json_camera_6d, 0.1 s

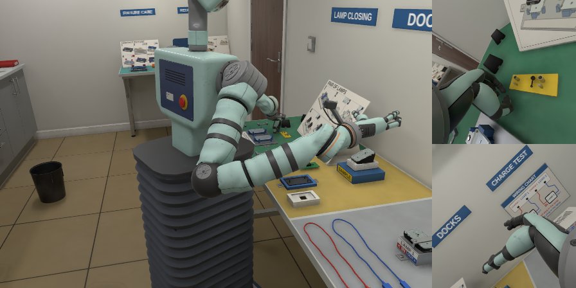R 413 -77 901, 42 -40 81, 90 9 -42, 81, tips 13 -10 103, 18 89 104, 3 90 105. L 317 -58 1809, 4 92 38, -47 36 -81, 3, tips 14 -28 91, 15 -51 92, 6 -37 63. Base. Camera 652, -4 -92 -38
{"right": {"position": [0.413, -0.077, 0.901], "rotation": [-0.101, -0.910, -0.402, 0.903, 0.086, -0.422], "gripper": 0.081, "thumb": [0.013, -0.010, 0.103], "index": [0.018, 0.089, 0.104], "middle": [0.003, 0.090, 0.105]}, "left": {"position": [0.317, -0.058, 1.809], "rotation": [0.884, 0.147, -0.445, -0.467, 0.355, -0.810], "gripper": 0.003, "thumb": [0.014, -0.028, 0.091], "index": [0.015, -0.051, 0.092], "middle": [0.006, -0.037, 0.063]}, "base": [0.000, 0.000, 0.000]}

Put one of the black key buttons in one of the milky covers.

{"right": {"position": [0.413, -0.077, 0.901], "rotation": [-0.102, -0.910, -0.402, 0.902, 0.086, -0.422], "gripper": 0.081, "thumb": [0.013, -0.010, 0.103], "index": [0.018, 0.089, 0.104], "middle": [0.003, 0.090, 0.105]}, "left": {"position": [0.317, -0.059, 1.811], "rotation": [0.884, 0.147, -0.444, -0.467, 0.355, -0.810], "gripper": 0.003, "thumb": [0.014, -0.028, 0.091], "index": [0.015, -0.050, 0.092], "middle": [0.006, -0.037, 0.063]}, "base": [0.000, 0.000, 0.000]}
